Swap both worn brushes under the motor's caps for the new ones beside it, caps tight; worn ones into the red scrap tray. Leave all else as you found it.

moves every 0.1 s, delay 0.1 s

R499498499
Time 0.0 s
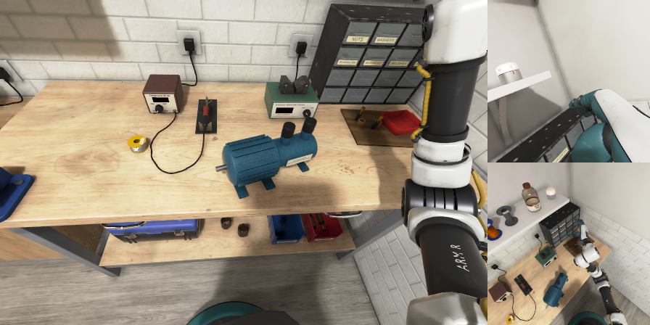C550 R597514372486537592587461529096t515488623i521606624m504606625r487607622l472604602e594582293 E485538

E490501
E464504
E431509
E405512
E397513
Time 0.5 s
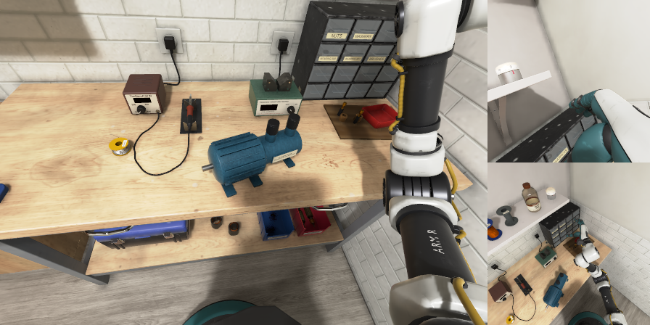C551 R580514382476537590584461538096t515488623i521606624m504606625r487607622l472604602e586582303 E478539

E411511
E442507
hold
hold
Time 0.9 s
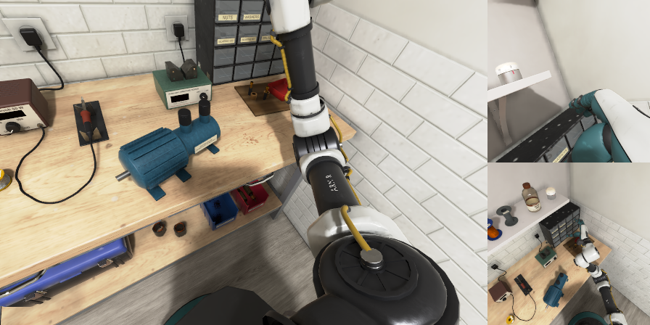C550 R518514401445537575564461566096t515488623i521606624m504606625r487607622l472604602e552582329 E456541

hold
hold
hold
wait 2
B496497505
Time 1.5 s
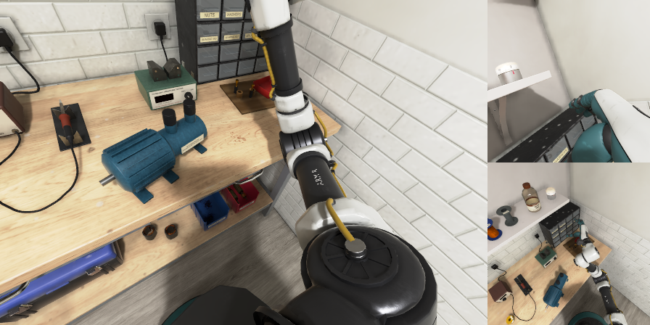C550 R512514401442537573561461568096t515488623i521606624m504606625r487607622l472604602e548582331 E454542

B491493513
B484487523
B478482531
B472477539
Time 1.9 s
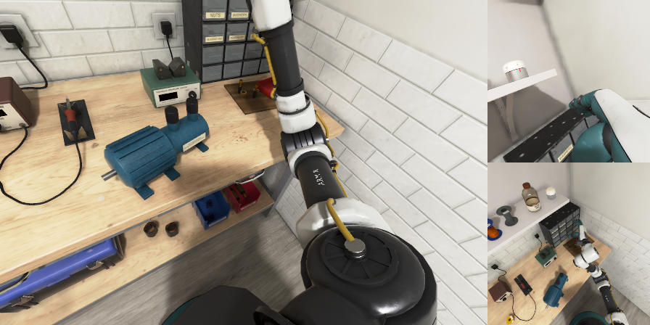C550 R512514401442537573561461568096t515488623i521606624m504606625r487607622l472604602e550581331 E454542

B468474545
B464470551
B462468555
B460466558
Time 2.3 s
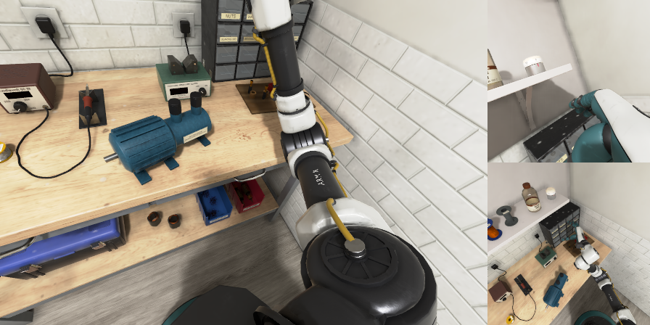C550 R512514401442537573561461568096t515488623i521606624m504606625r487607622l472604602e549581331 E454542

B459465560
B459465559
B461466557
B463468554
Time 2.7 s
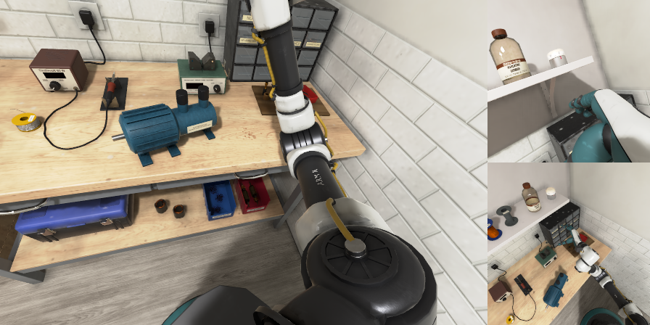C550 R512514401442537573562461568096t515488623i521606624m504606625r487607622l472604602e548582331 E454542

B466470550
B469474545
B474479537
B479484529
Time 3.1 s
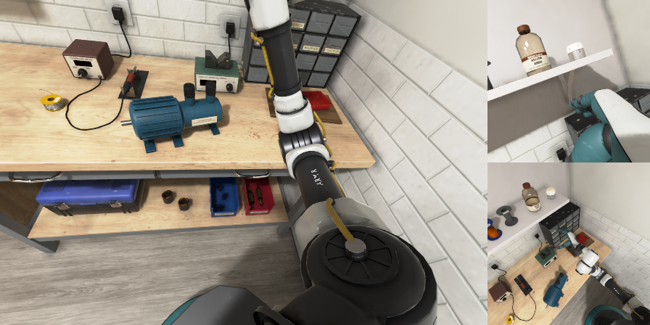C550 R511514401442537573562461569096t515488623i521606624m504606625r487607622l472604602e547582331 E454542

B486489520
B492494511
hold
hold
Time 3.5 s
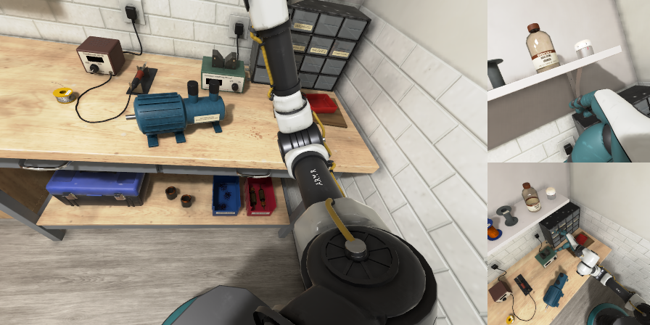C550 R511514401442537573562461568096t515488623i521606624m504606625r487607622l472604602e547582331 E454542

hold
hold
hold
R501496498
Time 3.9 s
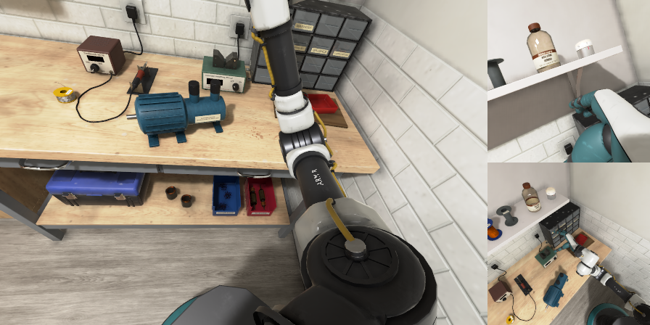C550 R512514401442537573562461568096t515488623i521606624m504606625r487607622l472604602e548582331 E454542

R500491497e501494499
R500483497e501487497
R501476496501500501500e501480495
R501472497e497477495
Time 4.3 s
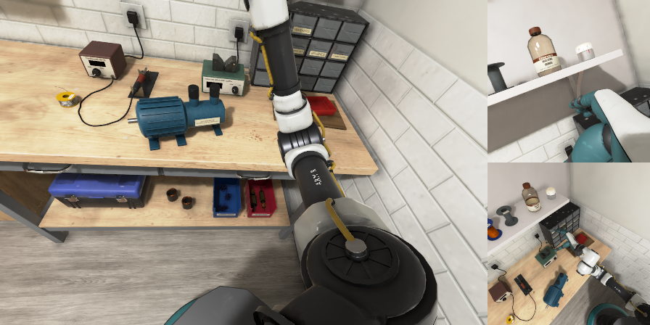C550 R511514402442537573561461569096t515488623i521606624m504606625r487607622l472604602e546583332 E454542

R500469498e491474496
R499468499e491472496
R499472498e497474494
R500474498e499475494
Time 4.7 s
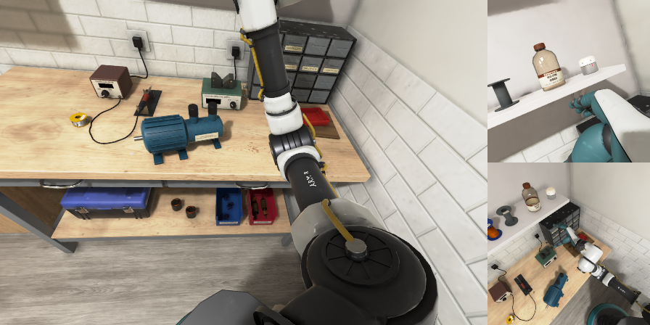C548 R506513406441536573561461569096t515488623i521606624m504606625r487607622l472604602e538584335 E454542

R500475499e500476494
R500475499e500476495
R499476499e499477495
R499476498e500477495
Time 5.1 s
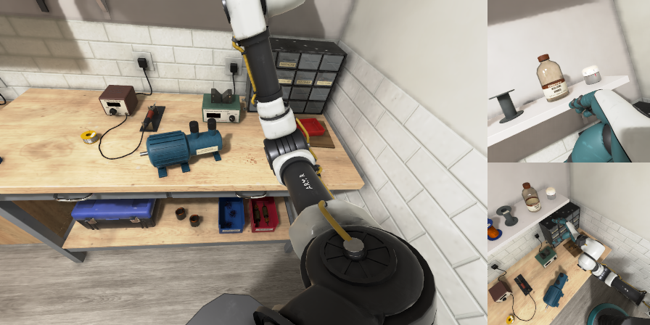C547 R502515409441536573561461569096t515488623i521606624m504606625r487607622l472604602e533585337 E454542

R499476498e500477495
R499477499e502477495
R499476499e501476495
R499477499e502477495
